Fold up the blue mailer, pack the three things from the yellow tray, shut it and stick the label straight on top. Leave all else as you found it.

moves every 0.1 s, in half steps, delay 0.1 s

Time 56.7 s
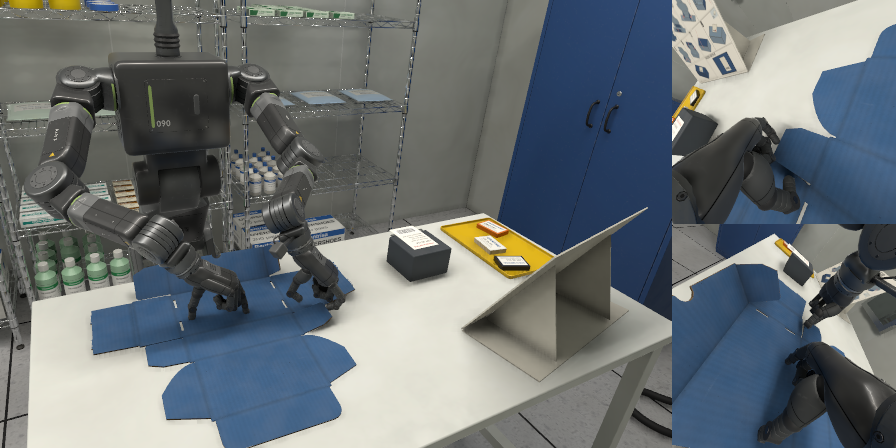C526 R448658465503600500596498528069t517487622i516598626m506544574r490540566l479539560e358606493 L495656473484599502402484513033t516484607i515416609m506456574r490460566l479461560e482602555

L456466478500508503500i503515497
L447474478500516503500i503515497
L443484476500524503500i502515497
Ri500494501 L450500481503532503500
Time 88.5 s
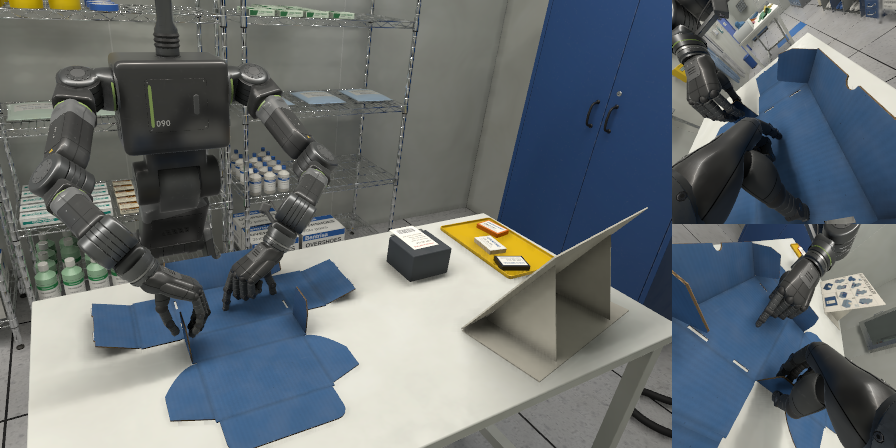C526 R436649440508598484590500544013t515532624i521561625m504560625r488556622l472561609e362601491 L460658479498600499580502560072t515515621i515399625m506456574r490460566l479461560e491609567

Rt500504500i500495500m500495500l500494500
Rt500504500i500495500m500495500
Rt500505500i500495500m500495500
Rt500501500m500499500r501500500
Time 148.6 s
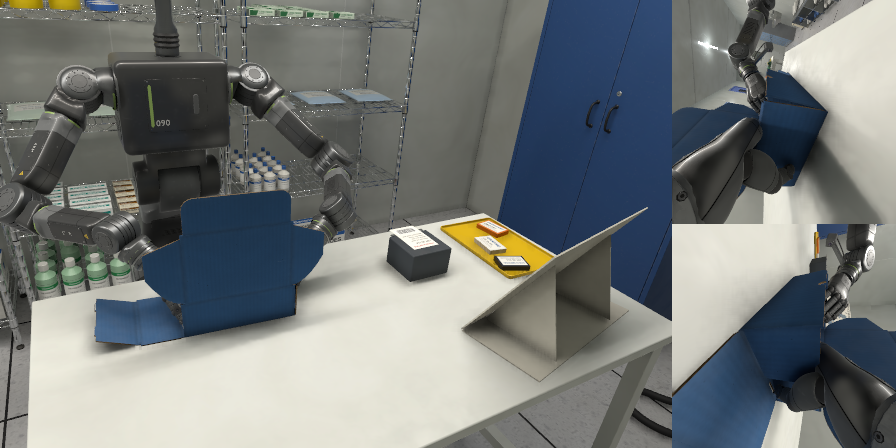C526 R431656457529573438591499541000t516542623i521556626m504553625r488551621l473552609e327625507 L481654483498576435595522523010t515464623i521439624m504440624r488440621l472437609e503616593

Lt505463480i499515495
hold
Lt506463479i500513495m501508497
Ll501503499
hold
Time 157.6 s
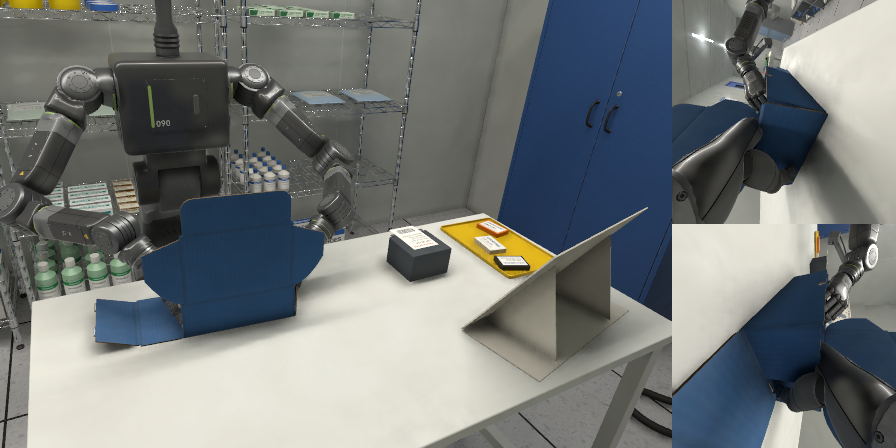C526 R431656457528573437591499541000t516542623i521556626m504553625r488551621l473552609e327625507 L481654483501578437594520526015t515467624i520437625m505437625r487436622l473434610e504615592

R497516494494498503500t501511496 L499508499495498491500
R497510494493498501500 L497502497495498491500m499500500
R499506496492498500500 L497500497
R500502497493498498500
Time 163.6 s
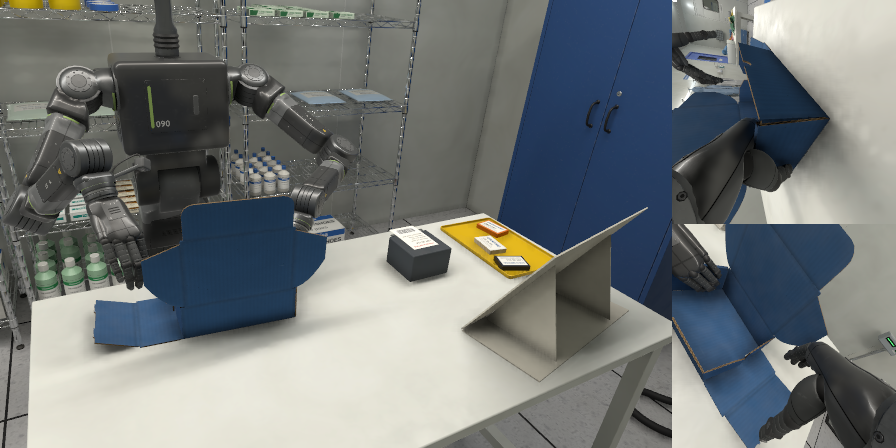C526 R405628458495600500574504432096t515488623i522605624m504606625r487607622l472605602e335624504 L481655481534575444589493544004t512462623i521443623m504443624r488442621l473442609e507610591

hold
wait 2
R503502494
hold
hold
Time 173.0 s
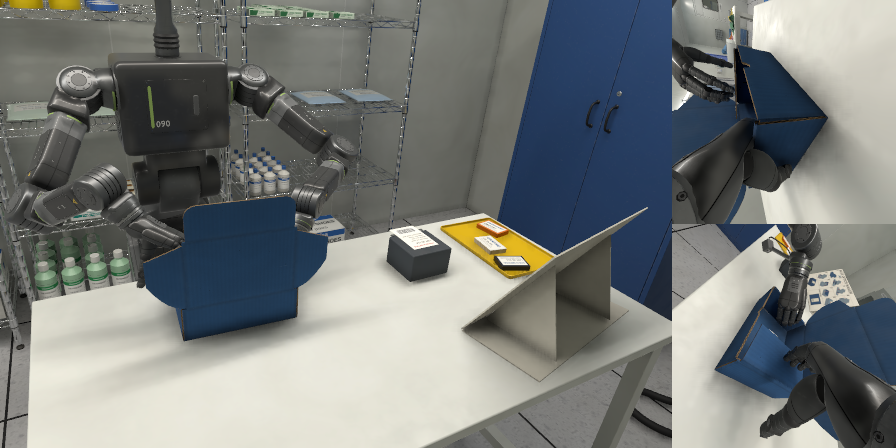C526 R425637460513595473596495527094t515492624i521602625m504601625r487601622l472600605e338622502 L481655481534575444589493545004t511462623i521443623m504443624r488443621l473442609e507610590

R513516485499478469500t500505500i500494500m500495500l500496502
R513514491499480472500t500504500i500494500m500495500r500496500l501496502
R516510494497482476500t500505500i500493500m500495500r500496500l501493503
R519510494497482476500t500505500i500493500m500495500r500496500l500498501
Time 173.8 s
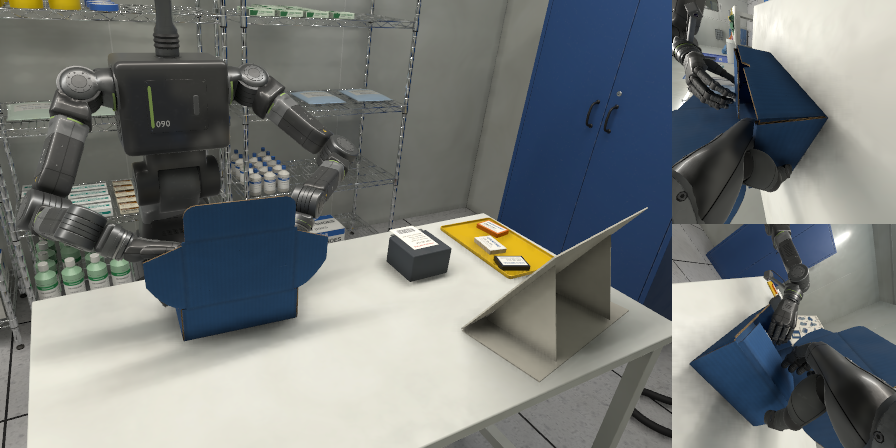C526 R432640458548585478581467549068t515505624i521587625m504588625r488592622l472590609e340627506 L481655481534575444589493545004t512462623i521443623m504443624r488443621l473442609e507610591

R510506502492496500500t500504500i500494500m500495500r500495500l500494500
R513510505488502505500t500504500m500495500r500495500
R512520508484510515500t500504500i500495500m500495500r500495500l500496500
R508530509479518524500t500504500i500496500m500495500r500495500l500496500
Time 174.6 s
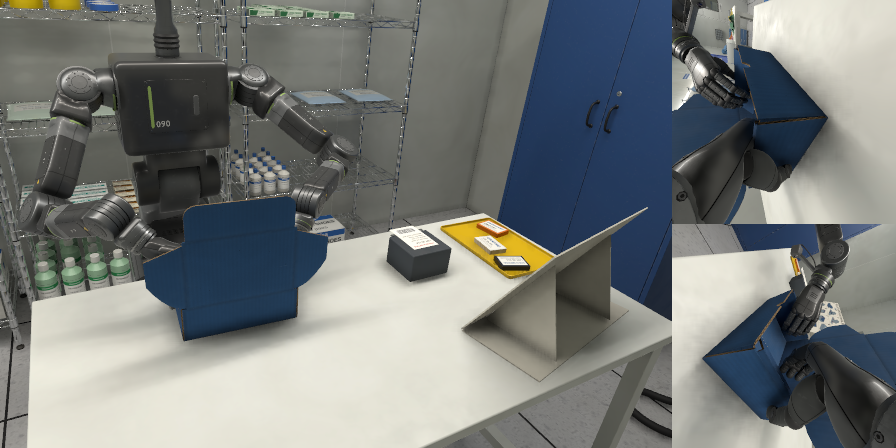C526 R434646460531584456589491545051t515511624i521577625m504577625r488577622l472577609e339630509 L481655481534575444589493545004t512462623i521443623m504443624r488443621l473442609e507610590

R493522498487508509500i500496500m500498500r500495500l500497500
R492522494490502501500t500506499i500495500m500496500r500496500l500496500
R492522494493498493500t500505499i501495499m500496499r500496500l500496500
R490518492495494488500t500505499m500496499r500496500l500496500
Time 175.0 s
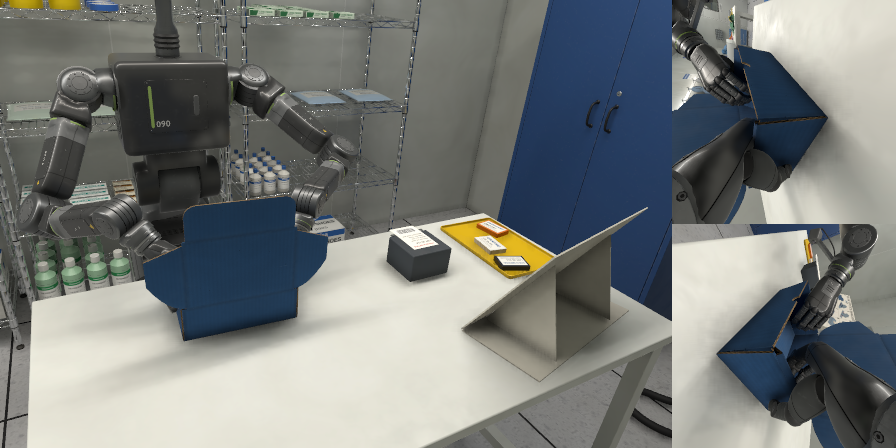C526 R432650460525582448591499542039t515520624i520573625m504574625r488571622l472573609e337631511 L481655481534575444589493545004t512462623i521443623m504443624r488443621l473442609e507610590

R489516494496492487500t500506500i500496500m500496500r500496500l500497500
R488514492498492489500t500506499i500496500
R489512491499490487500t500506499i500494500m500497500r500498500l500497500
R489508491501490486500t500507499i500493499m500496500r500497500l500496500
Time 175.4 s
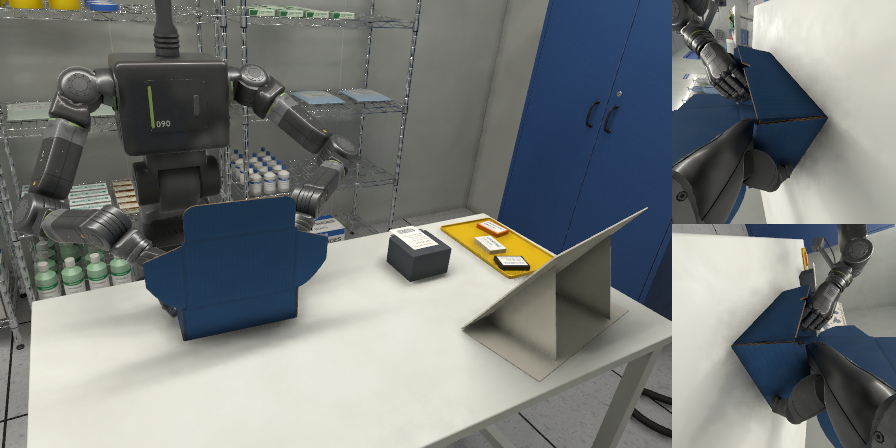C526 R430653459534578447588492546028t515526623i521569625m504569625r488566622l472569609e333633514 L481655481534575444589493545004t512462623i521443623m504443624r488443621l473442609e507610590

R490506492501492489500t501507499i500492499m500496500r500497500
Rt501507499i500491499m500496500r500497500l500497500
Rt501507498i500489498m500495499r500497500l500497500
R497504494t501509498i500488497m500494499r500497500l500497500
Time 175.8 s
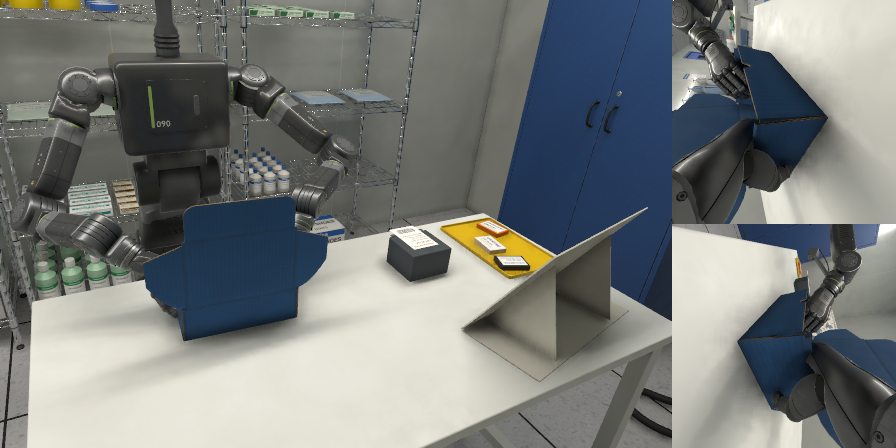C526 R429653459542575449586486550021t516531623i521568626m504566625r488563622l472565609e331633515 L481655481534575444589493545004t512462623i521443623m504443624r488443621l473442609e507610590

Rt501511497i500488497r500497500l500497500
Rt501512497i500487497m500495499
Rt501514496i499487497m500494498r500497499l501498500
Rt502515495i499486496m500494498r500496499
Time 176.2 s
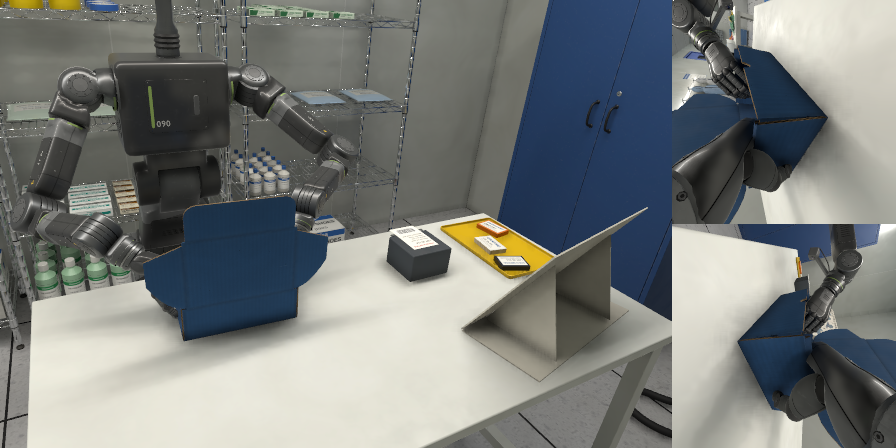C526 R429653459541576449586487550018t515532623i521566626m504564625r488561622l472561609e331633515 L481655481534575444589493545004t512462623i521443623m504443624r488443621l473442609e507610590

Rt502517495i499486496m500493498l500498500
Rt502518494i500485496
Rt502519494r500496499
Rt503520492i499485495m501493497l500499500
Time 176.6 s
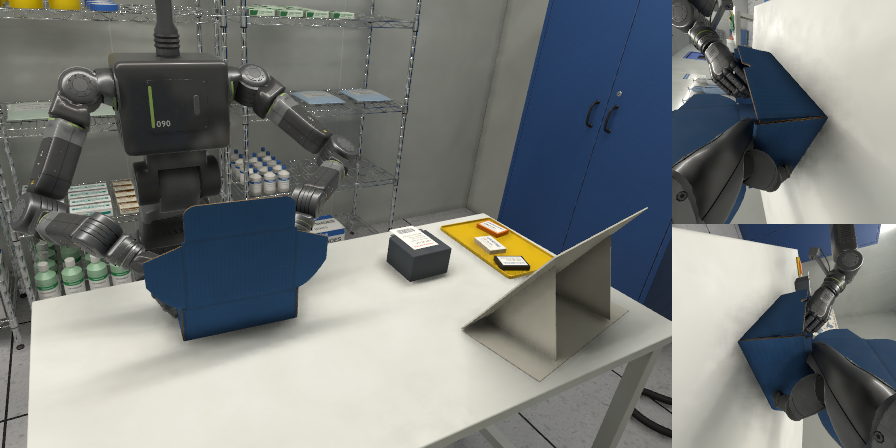C526 R429653459541576449586487550016t515532623i521564626m504562625r487560622l472559609e331633515 L481655481534575444589493545004t512462623i521443623m504443624r488443621l473442609e507610590

Rt503521492i499485495
R497504494t503522492i499484494m500493497r501496498
R493508493502496496500r501495498
R492516491503494494500t503517494i499487496m500494498r501496499
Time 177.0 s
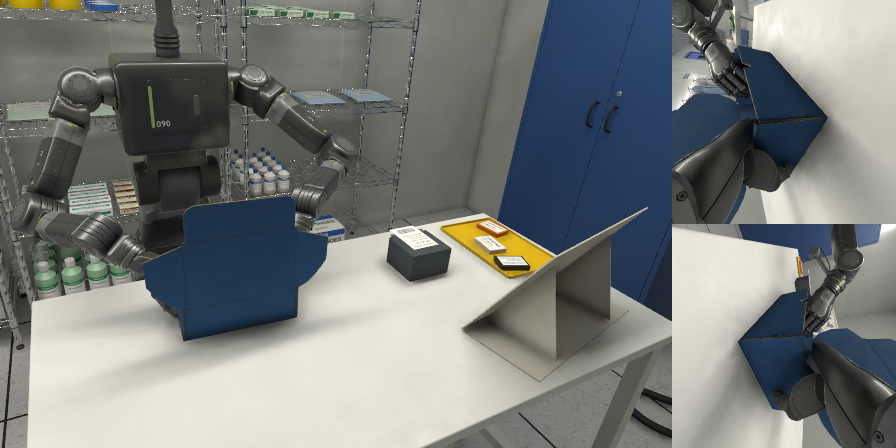C526 R429653459541576449586487549015t515533623i521563626m504562625r487559622l472558609e331633515 L481655481534575444589493545004t512462623i521443623m504443624r488443621l473442609e507610590

R492522491t502513496i499490497m500496498r500498499
R492528491500496497500t502509498i499492498m500497499
R492534491t501507498
R489540491t501506499i500493498r500498499
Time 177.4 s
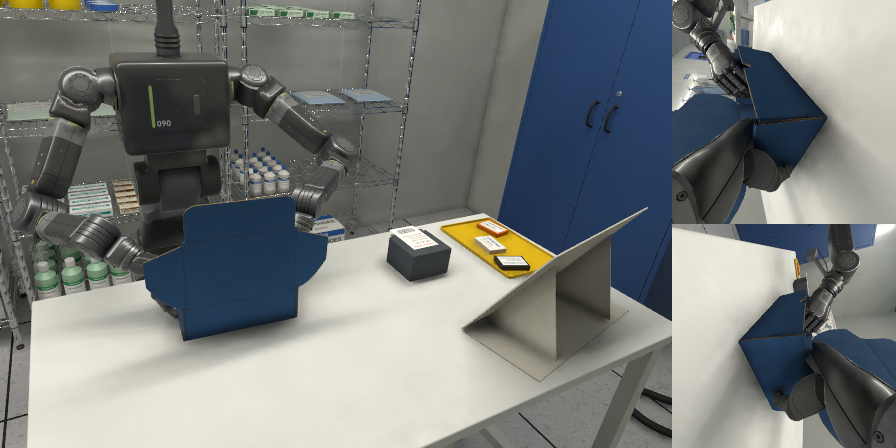C526 R429653459543576450585485550015t514532623i521563626m504562625r487559622l472558609e331633515 L481655481534575444589493545004t511462623i521443624m504442624r488443621l473442609e506610590

Rt502505499i500494498m500498499
R489540491t502504499r500499500
Ri500495499
Rt502503500i500496499
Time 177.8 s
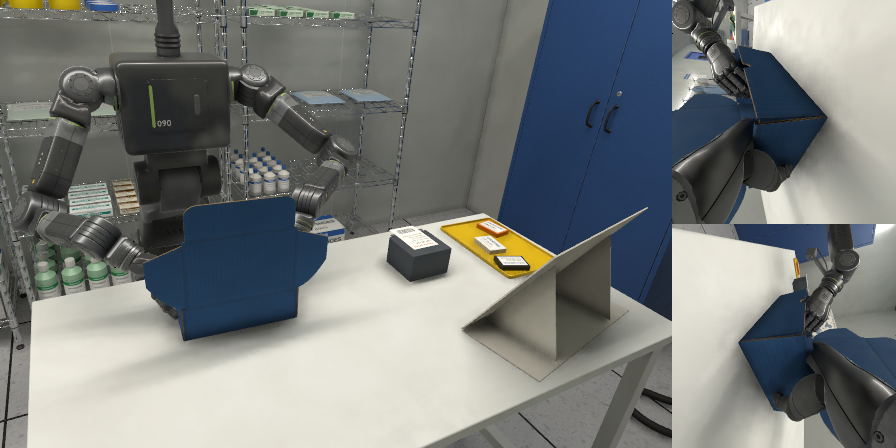C526 R429654459542576451586485549016t514531623i521562625m504561625r487559621l472558609e331633514 L481655481534575444589493544004t511461623i521443624m504442625r488443621l473442609e506610590

hold
hold
hold
R491520490497496500500t502506499i500495499r500498499
R492504491499498501500t503517495i500489497m501495499r501497499
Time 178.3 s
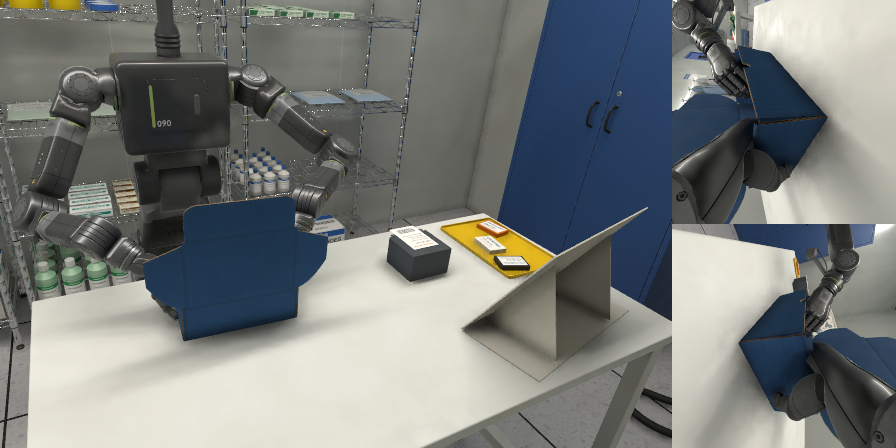C526 R429654459542576451586485549016t514530624i521562625m504561625r487559622l472558609e331633514 L481655481534575444589493544004t512461623i521443624m504442625r488443621l473442609e506610590

R495500491499498501500t504529488i499483494m501492497r501496498
Rt505530486i499481492m501491496r501495498
Rt504531486i499480492m500489496l500499500
Rt504530486l500498500
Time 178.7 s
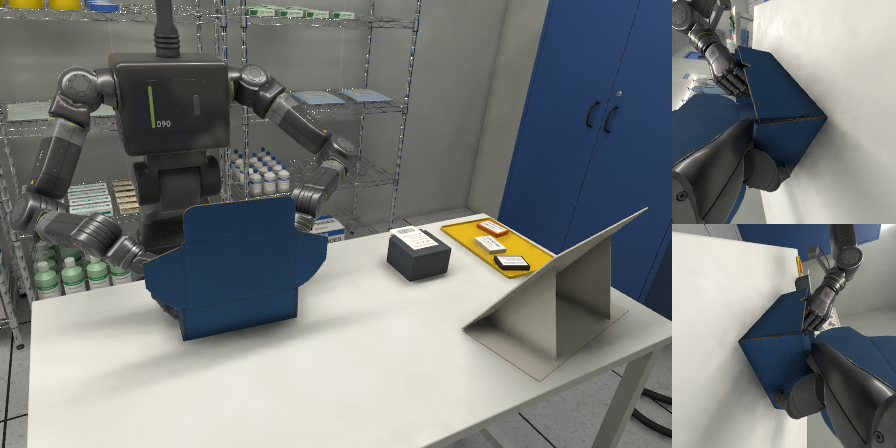C526 R429654459539578451586487549010t515535623i521560625m504560624r488559621l472559609e331633514 L481655481534575444589493544004t512462623i521443624m504443624r488443621l473442609e507610590

hold
Rl501498499
Rl501497499
hold
Rl500499500
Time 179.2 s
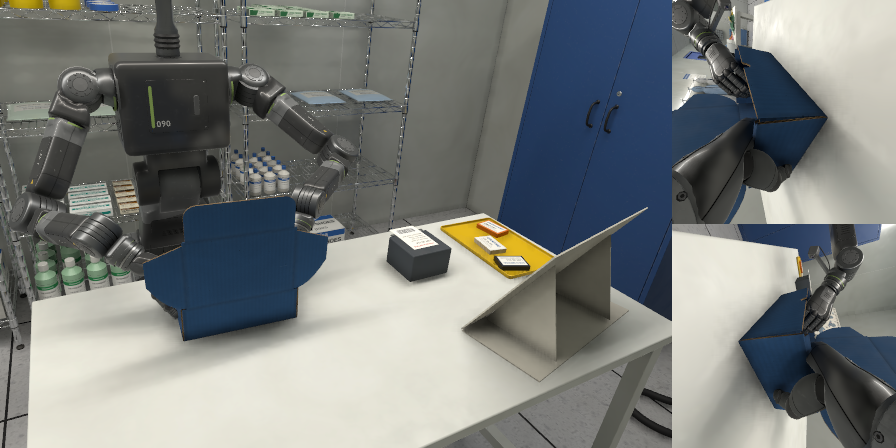C526 R429654459539578451586487549008t515535623i522559625m504558625r488558621l473557609e331633514 L481655481534575444589493544004t512462623i521443624m504443624r488443621l473442609e507610590

R496506496499496496500t504526488i498485494m501493496
R495514494499496493500t503523490i498487495m501493497r500497499
R495522494500494492500t503521492i499488496m500494498l501498500
R495532494500494492500t503520493i500489496m500495498r500498499
R493536493502492493500t503519493
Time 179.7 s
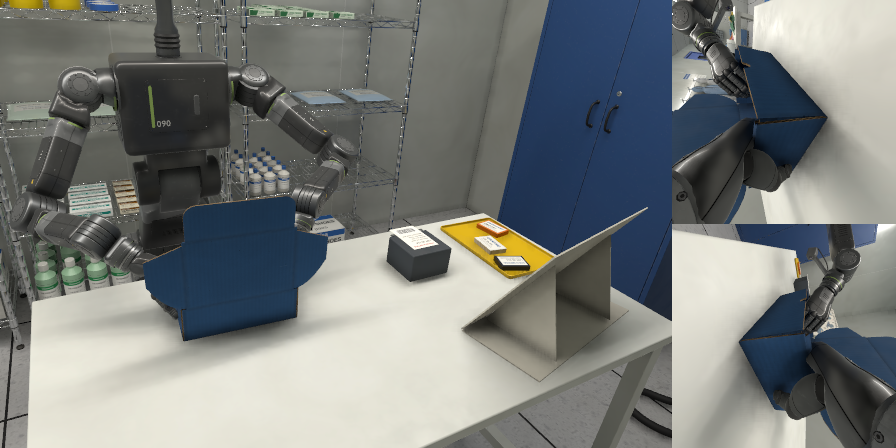C526 R429654459541577452585485550009t514534623i521558625m504558625r488557621l472557610e331633514 L481655481534575444589493544004t512462623i521443624m504442624r488443621l473442609e506610590

Rt503519493i499490496
Rm500496498r500499500
Rt503518494i499491497
Rl500499499
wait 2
R496536493496496498500t503516495i500492497m500497499
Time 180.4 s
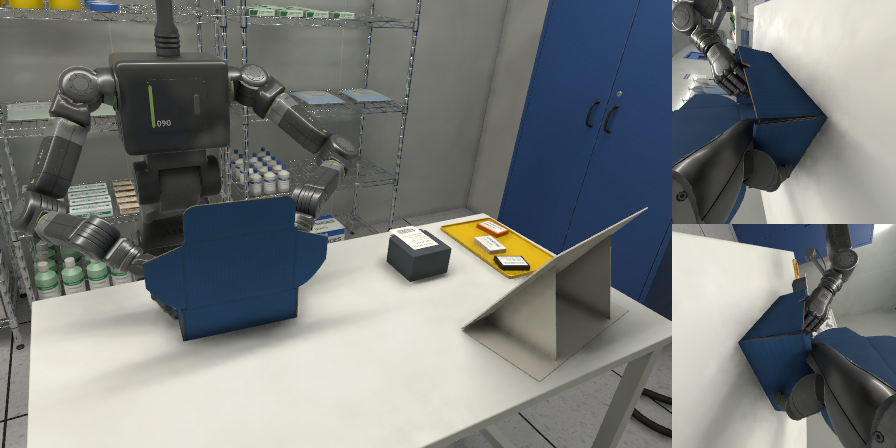C526 R429654459542577453585484550010t514533623i521558625m504557624r488557621l472557609e331633514 L481655481534575444589493545004t511461623i521443624m504442625r488443621l473442609e506610590

R499536496494498500500t503515496i500493497
R503536497494498503500t503514496
R507534499496498501500t503513496m501498499
R507534499496498501500t503512497i500496499
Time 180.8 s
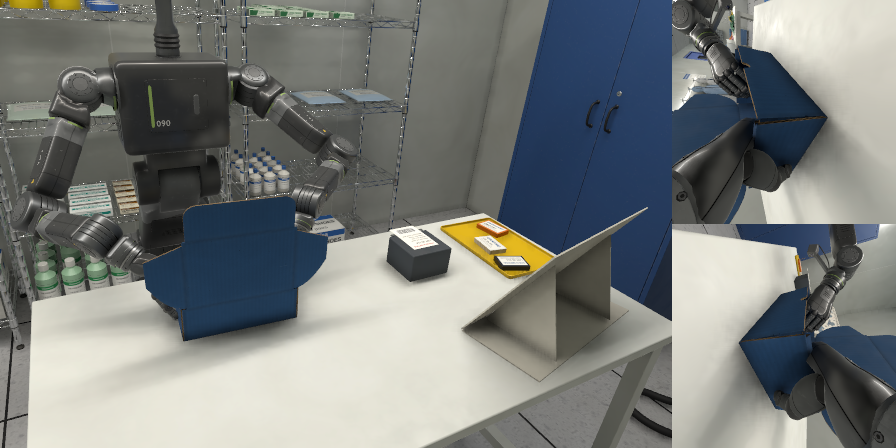C526 R429654459539578451587487548007t513534623i521556624m504556624r488557621l472557609e331633514 L481655481534575444589493545004t511462623i521443624m504442625r488443621l473442609e506610590

Rt503511497
R506532500497496497500
hold
hold
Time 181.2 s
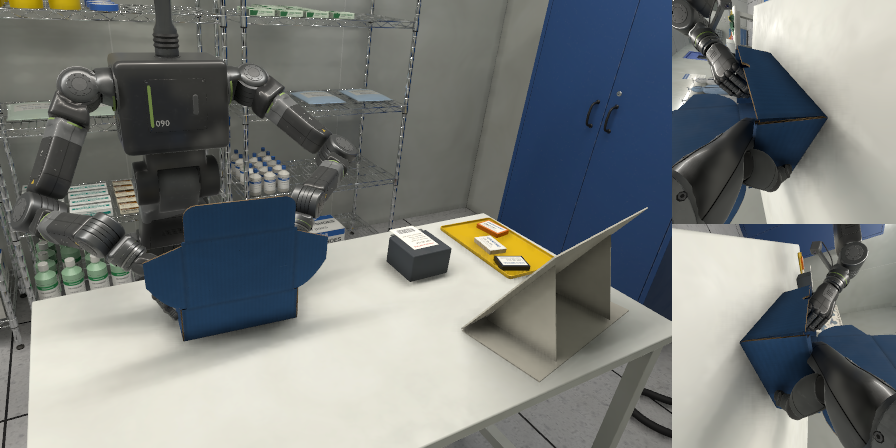C526 R429655459537578450587488547006t513534623i521554624m505555624r488556621l472556609e332633514 L481655481534575444589493545004t511462623i521443624m504443624r488443621l473442609e506610590

hold
hold
hold
hold
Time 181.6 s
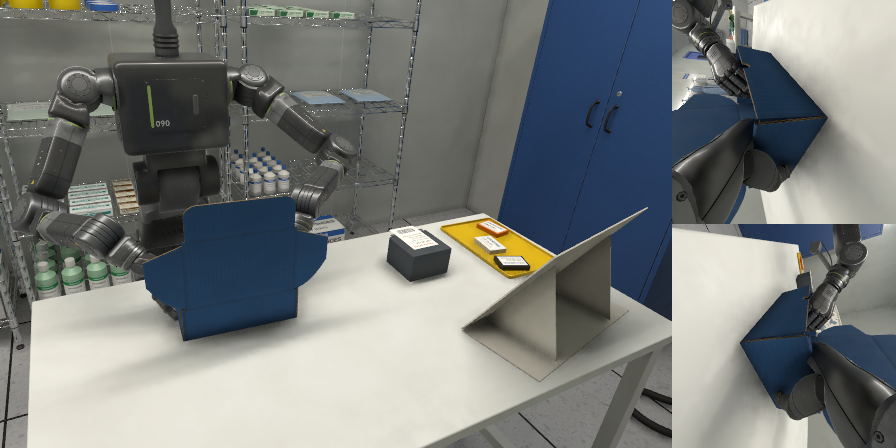C526 R429655459538578450587488547006t513533623i521554624m505555624r488556621l472556609e332633514 L481655481534575444589493545004t511462623i521443624m504443624r488443621l473442609e506610590

hold
hold
hold
Rt504511497
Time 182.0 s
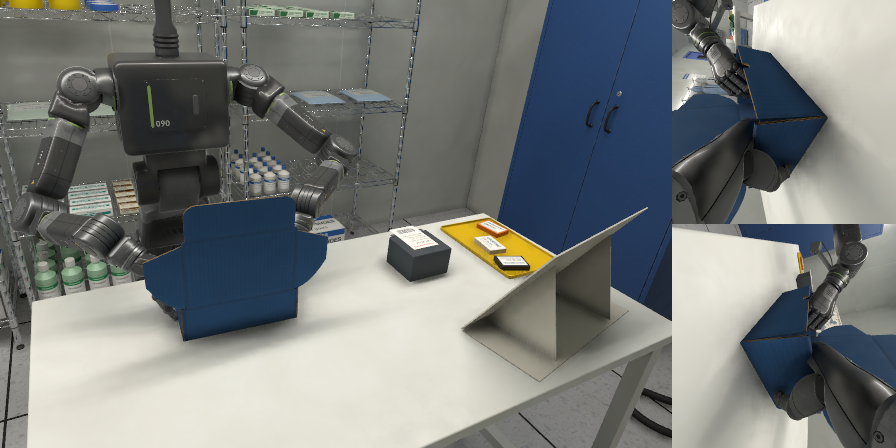C526 R429655459538578450587488547006t513533623i521554624m505555624r488556621l472556609e332633514 L481655481534575444589493545004t511462623i521443624m504443624r488443621l473442609e506610590

Rt504512497
R504534499t504516495i499496498r500499500
R504540499497496500500m500499500
R504542499t504517495
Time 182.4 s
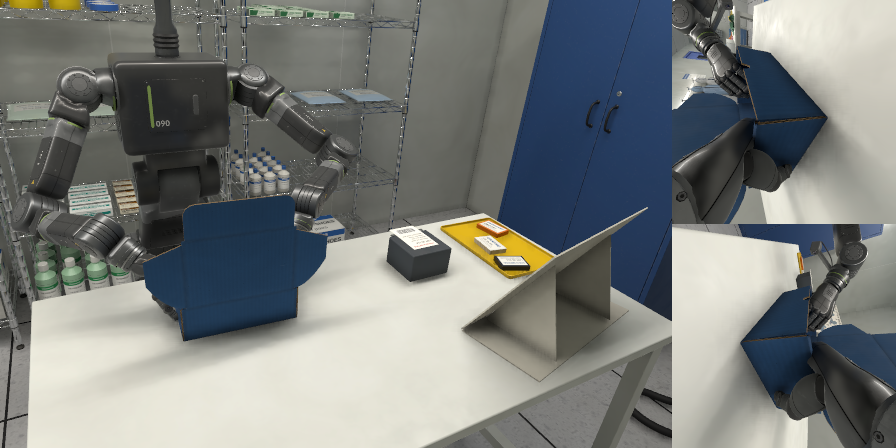C526 R429655459538578450587488547006t513533623i521553624m505555623r488556621l472556609e332633514 L481655481534575444589493545004t511462623i521443624m504443624r488443621l473442609e506610590

Rr500499500
hold
R504540499496496498500
Rr500499500
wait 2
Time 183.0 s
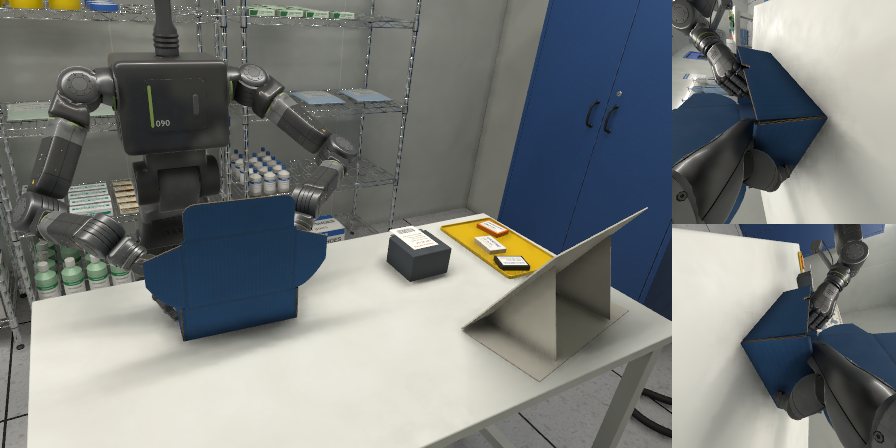C526 R429655459537578450588488547005t512534623i520554623m505555624r488555621l472556609e332633514 L481655481534575444589493545004t511462623i521443624m504442624r488443621l473442609e506610590

R503540497t505514496r500498499
R500540497497494497500t504512497i500498499m499500500
Rt504510497i500499499m500501500r500499500
Rt504509498i500499500m500501500
Rt504508498i500500501
Rt504507498m500501500
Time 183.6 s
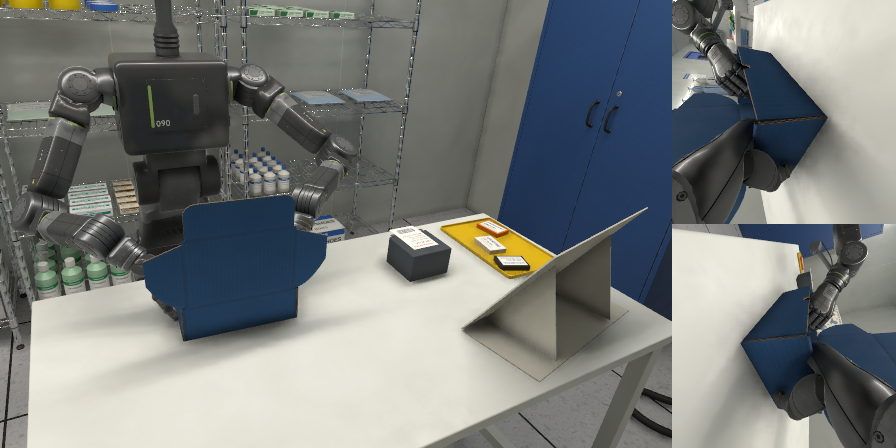C526 R429655459537578450587488547006t512533623i520554623m504555624r487555621l472556609e332633514 L481655481534575444589493545004t511462623i521443624m504442625r488443621l473442609e506610590

hold
Rt504507499
hold
Rt503507499i500501500
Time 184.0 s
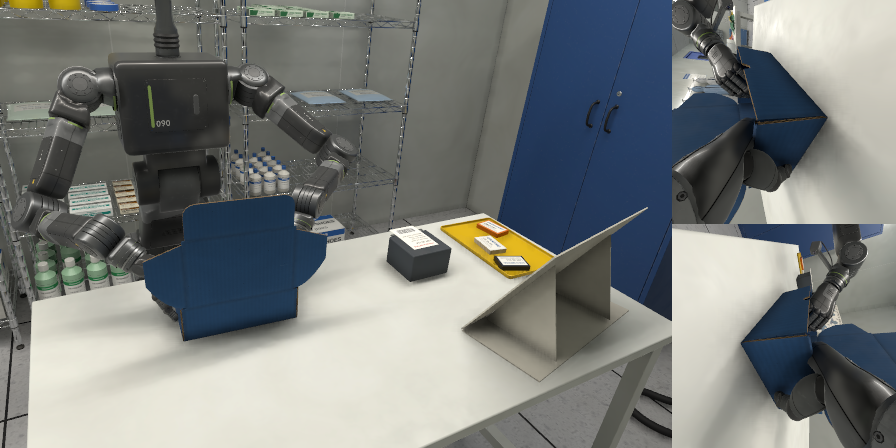C526 R429655459537578451587488547008t512533623i520554624m504556624r487555621l472556609e332633514 L481655481534575444589493545004t511462623i521443624m504442625r488443621l473442609e506610590

hold
hold
hold
hold
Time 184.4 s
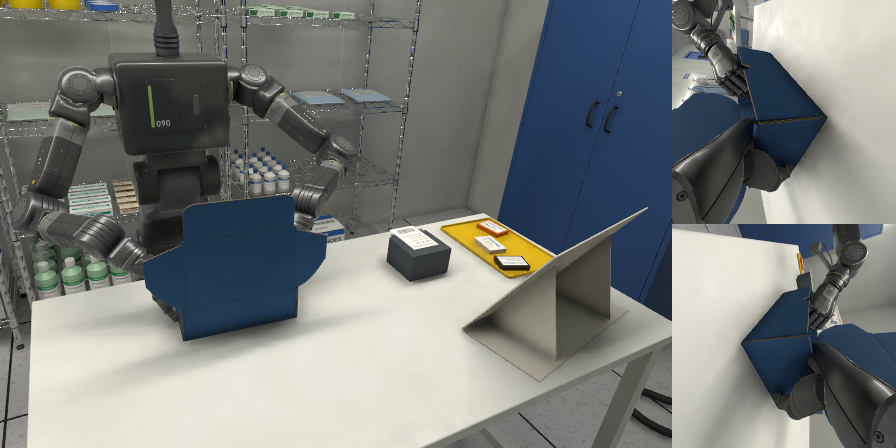C526 R429655459538579451587488547009t512532624i520555624m504556624r487554621l472556609e332633514 L481655481534575444589493545004t511462623i521443624m504442624r488443621l473442609e506610590

Rt503507499
hold
Rt503508498i500499499
R499536496t504518494i500494497m500498499r500498499
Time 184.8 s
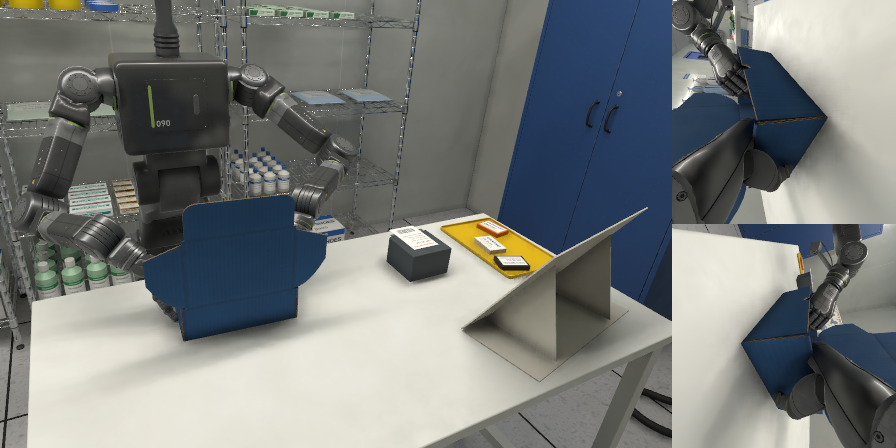C526 R429655459538579451587488547009t512532624i520555624m504556624r487554621l472556609e332633514 L481655481534575444589493545004t511462623i521443624m504442625r488443621l473442609e506610590

R496534496496494496500t506528488i500489495m500495498r501497499
Rt506530486i500489495m500494498r501496499
R496534496t506531486i499488495m500494498
hold
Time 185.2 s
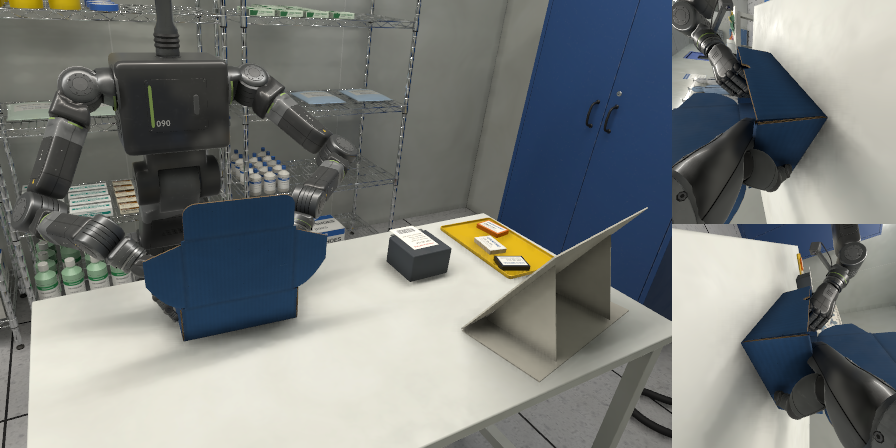C526 R429655459538579451587488547005t513534623i521552623m504554623r488554621l472556609e332633514 L481655481534575444589493545004t512462623i521443624m504442625r488443621l473442609e506610590

hold
hold
R499524496t505527489i500490496m500496498
R499516496494496497500t502512496i500496498m500498499r500499499
R500506497493498498500t500499500i500501500m500501500r500501500l500501500
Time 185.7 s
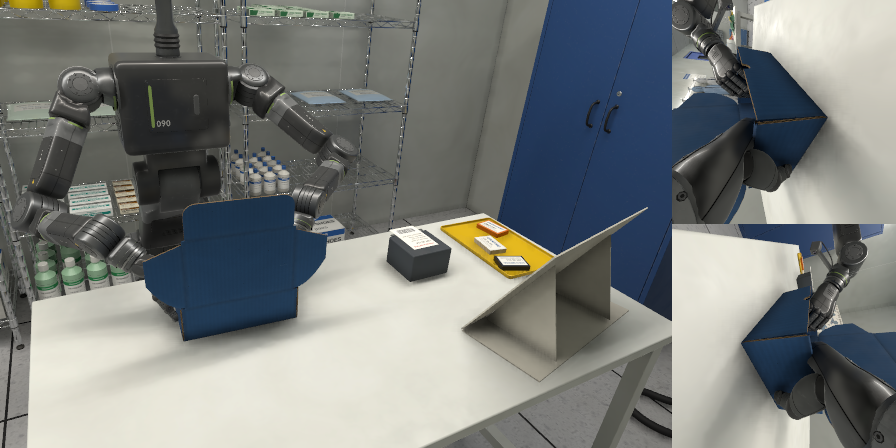C526 R429655459537579451587488547004t513534623i520552623m504553623r488554622l472556609e332633514 L481655481534575444589493545004t512462623i521443624m504442624r488443621l473442609e506610590

R500498497494498500500i499500500
R501490499496500501500i499500500l500501500
R501484499496504501500t500499500i500501500m500501500r500501500l500502500
R503480500496506504500t500497500i500503500m500504500r500504500l500504500
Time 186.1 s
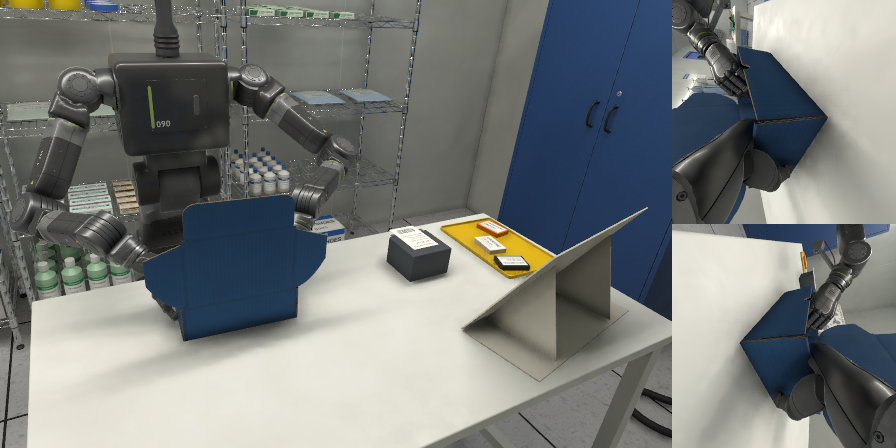C526 R429654459535579449588491547008t513532624i520555624m504555624r488555622l472557609e331632513 L481655481534575444589493545004t512462623i521443624m504443624r488443621l473442609e507610590

R503482500497506506500t501491500i501512500m500512500r500516501l499512500
R501488499t502489500i501518500m500516501r500518500l500514501
Ri501514501r500513499l500513500
Rm500507501r500505499
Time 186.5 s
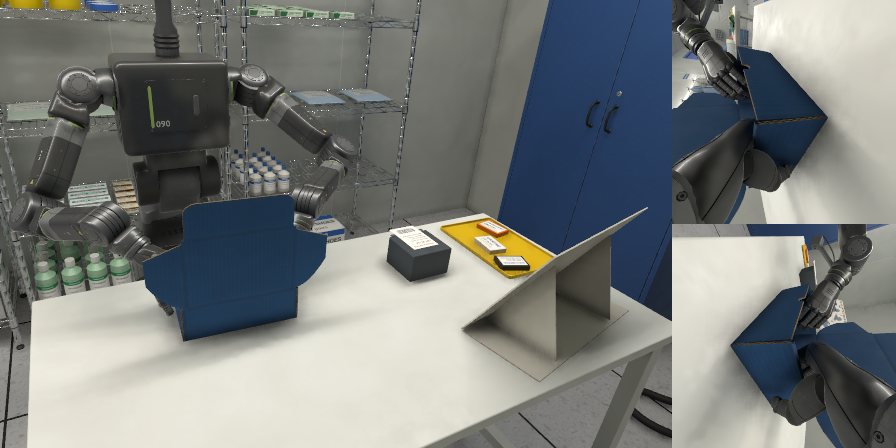C526 R429651459531579447590494544032t514522624i521569624m504569624r488571622l472571610e332632513 L481655481534575444589493544004t512462623i521443624m504443624r488443621l473442609e507610590

Rt501499501
hold
Rl500501500
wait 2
R501502499
R501502501501500501500
hold
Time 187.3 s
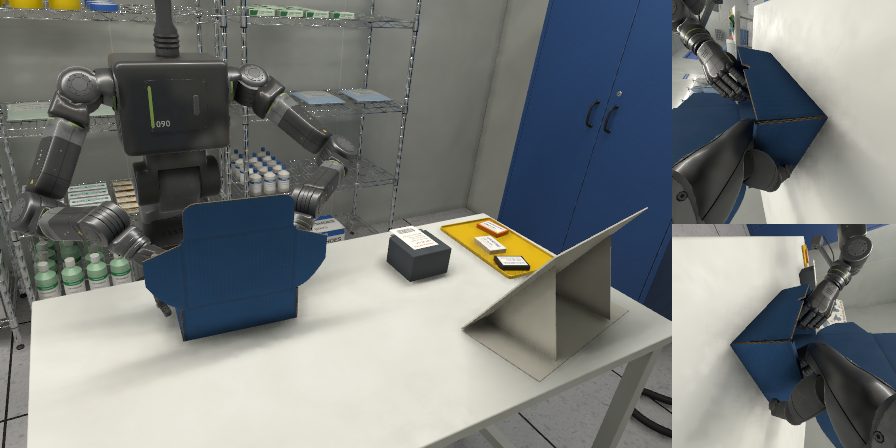C526 R429651459531578446590494544038t515520625i521573625m504573625r488574621l472576609e332632513 L481655481534575444589493545004t512462623i521443624m504443624r488443621l473442609e507610590

hold
hold
L500520500504500502500t503486495i500506498m500503499r500502499
L500512500504500504500t500499500i500501500m500501500r500501500
L500506497504502507500t500501500i500499500m500499500r500499500l500499500
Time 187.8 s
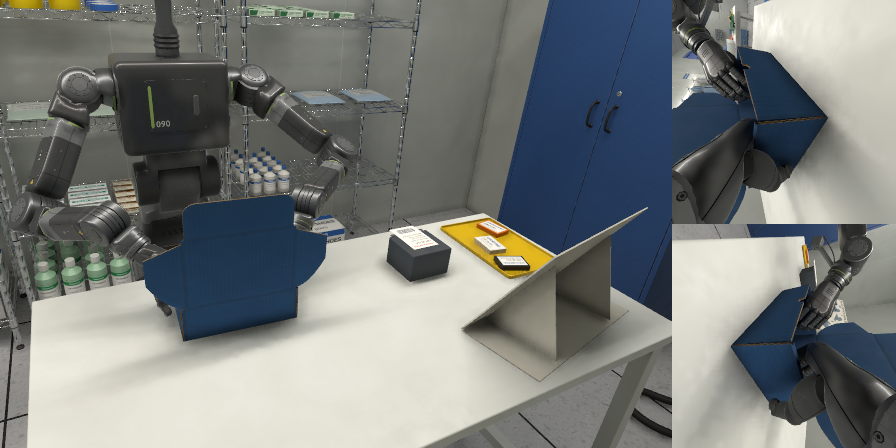C526 R429651459531579447590495544038t515520625i521573625m504573625r488574621l472576609e332632513 L481655481534576444589493545004t511462623i521443624m504443624r488443621l473442609e507610590

L500498497502504509500t501499500
L500488500500506508500t501499500i500499500m500499500r500498500l500498500
L497480506498508513500t501500499i500498500m500498500r500498500l500498500
L498478507496510514500t502508499i500491500m500493500r500491500l500491500
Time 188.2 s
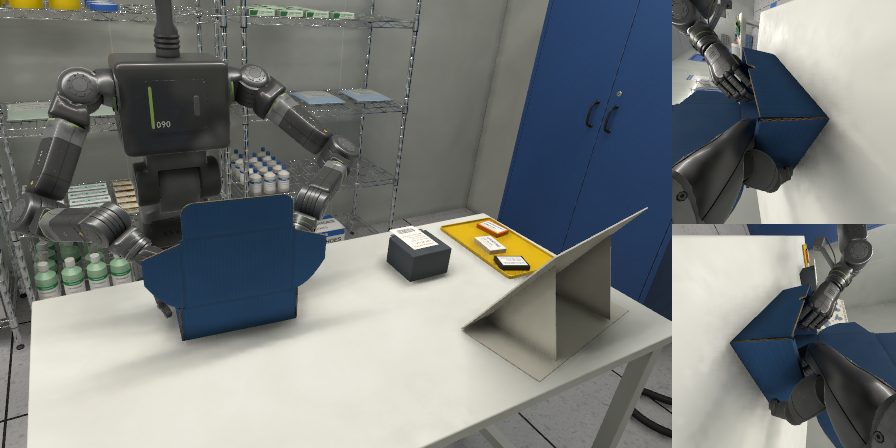C526 R429652459531579447590495544038t515520625i521573625m504573625r488574621l472576609e332632513 L481655480528578444591497542009t511465624i521441624m504441625r488441621l473440609e507610590

L498478507496510514500t503517500i500484501m500487500r500486500l499486501
L498488504497508508500t503515501m500488501r500489500l499487501
Lt502508501i500493501r500493500
L499498501i500500501l500497500
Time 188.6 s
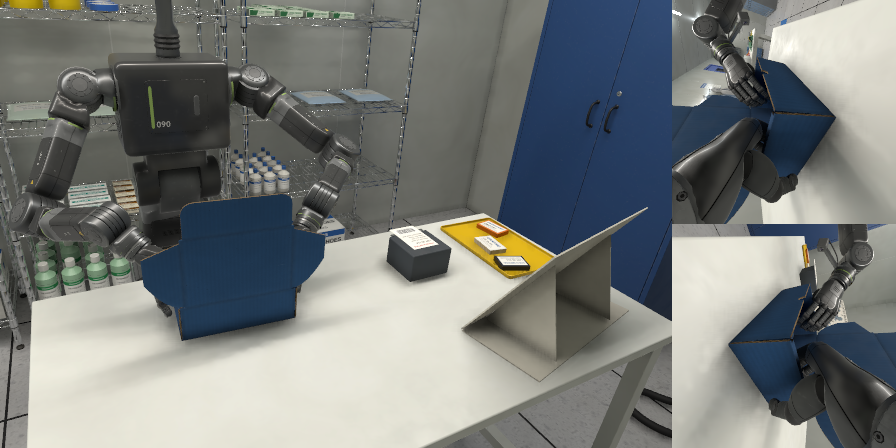C526 R429651459531579447590495544038t515520625i521573625m504573625r488574621l472576609e332632513 L481652481519579442593505537035t514478624i521427625m504429625r488429621l472427610e508609592

hold
Li500501500
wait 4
L497496506
L495494507
hold
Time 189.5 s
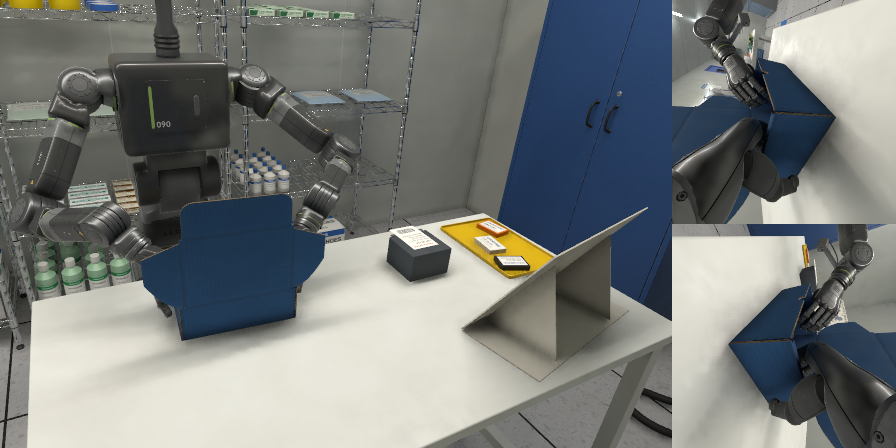C526 R429652459531579447590495544038t515520625i521573625m504573625r488574621l472576609e332632513 L481652481518579441593505536038t515480624i521427625m504427626r488426621l472425610e508609592

hold
hold
R492466510503502506500t500497500i500504501m500504501r500503500l500503500 L497466511507498499500t500503500i500496500m500496500r500497500l500496500
R485432519507504510500t500491500i500509501m500509501r500509500l500509500 L493432520513496499500t500509500i500491500m500491500r500491500l500491500e521458497
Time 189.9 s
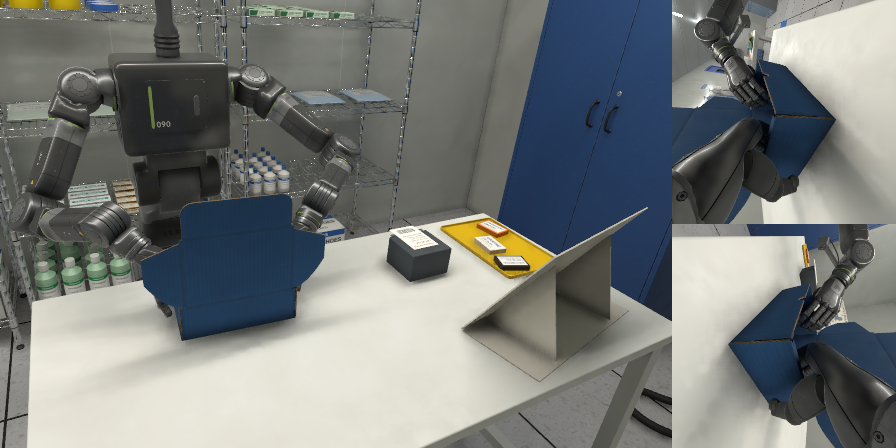C526 R429652459531579447590495544038t515520625i521573625m504573625r488574621l472576609e332632513 L480651482518579441593505536038t515480624i521427625m504427626r488426621l472425610e508609592

R480406523509506513500t500486500i500514500m500514500r500514500l500514500 L492408524516494499500t500514500i500486500m500486500r500486500l500486499e526444493
R480418523511506512500t500487500i500512500m500512500r500513500 L490418522516494499500t500513500i500488500m500488500r500488500
R487444515 L494446514t500508500
R493478507503502503500i500503500m500503500r500503500l500501499 L497476506504500499500r500497500l500498500
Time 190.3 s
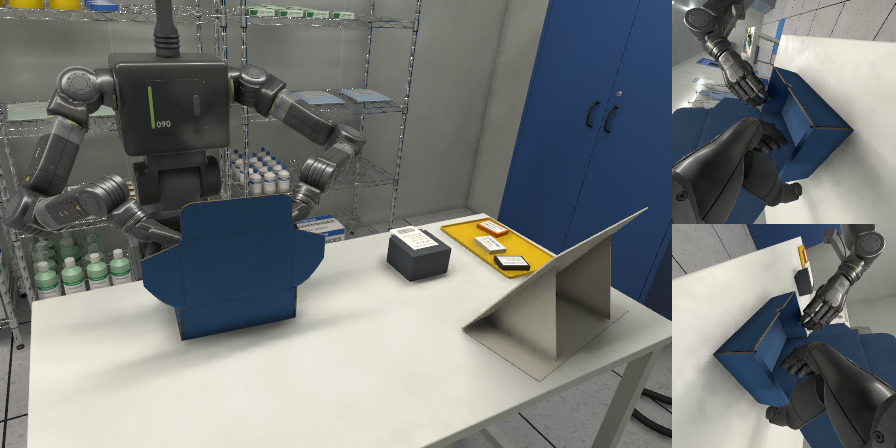C526 R426637463523584450591499541064t515508625i521587626m504586626r488587622l472590609e332627507 L479637486521584449592501540064t515493624i521413625m504414626r487413622l472411609e512600592

hold
hold
Rl500503499
hold
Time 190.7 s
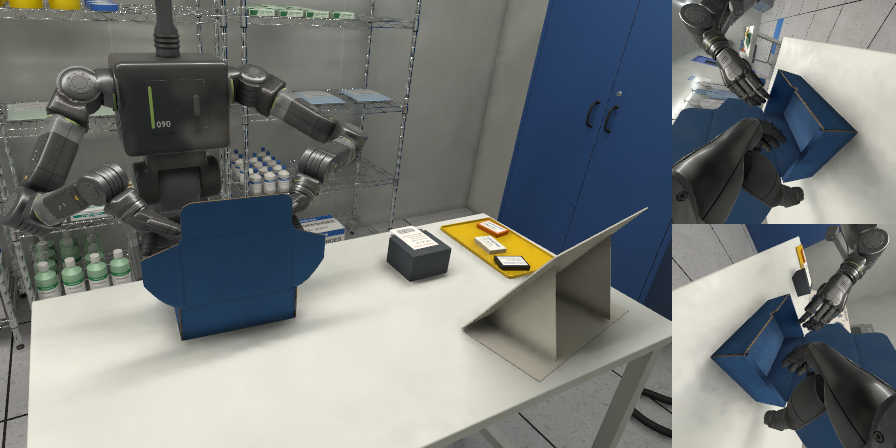C526 R425635463521585451592500540070t515504625i521590626m504589626r488590622l473588610e332626506 L479635487521585451592500540070t515496624i521411625m504411626r487410622l473410609e512599591

hold
R498496504
R497494506
hold
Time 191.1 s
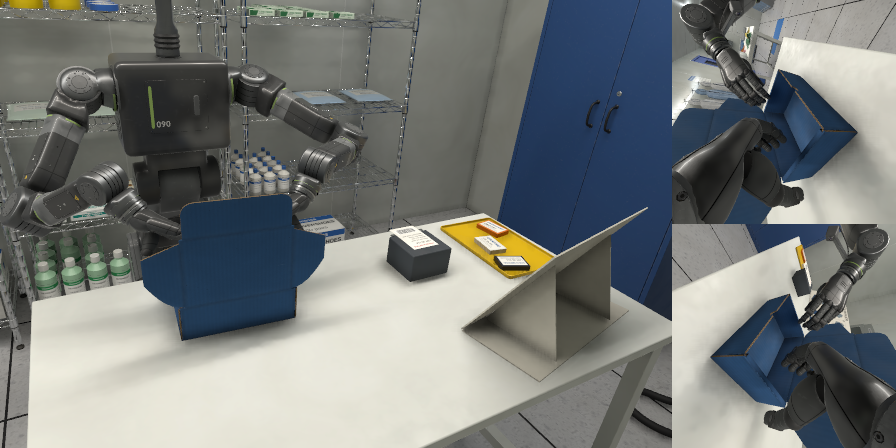C526 R425635464522585451592500540071t515504625i521590626m504589626r488590622l473591609e332626506 L479635487521585451592500540070t515496624i521411625m504411626r487410622l473410609e512599591

hold
hold
R487460501509522495500 L521498527498476507500t500499500r500501500l500499500
R473420500519544488500 L541498552497454511500t500494500i500503500m501501499
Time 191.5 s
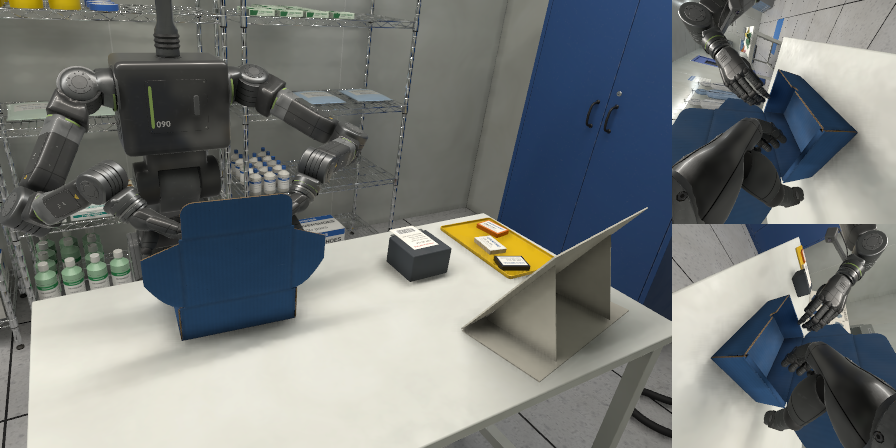C526 R425634464522585451592500540071t515504625i521590626m504589626r488590622l473591609e332626506 L479635487521585451592500540070t515496624i521411625m504411626r487410622l473410609e512599591

R465390500525560483500e512492489 L558496569495440515500t500498500i500501500m500501500
R459390502526562481500 L556492571492440515500m500501500
R448396499526564481500 L560494572492436518500
R432408497528564483500 L560494569492436518500
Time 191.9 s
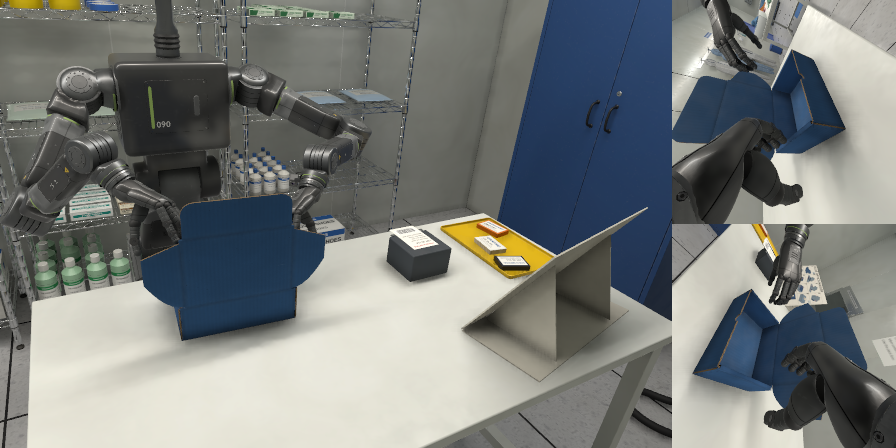C526 R419620464515589457599489511071t515504625i521590626m504589626r488590622l473591609e333625505 L487634496528586457576508565066t515493624i521412625m504412625r487411622l473409609e516599607

R412436496528564483500 L562494571494434517500
R395462498528564483500 L563492572494432517500
R391486499526560484500e459516524 L563492572494432517500
R394494499525556483500 L564494574492430518500
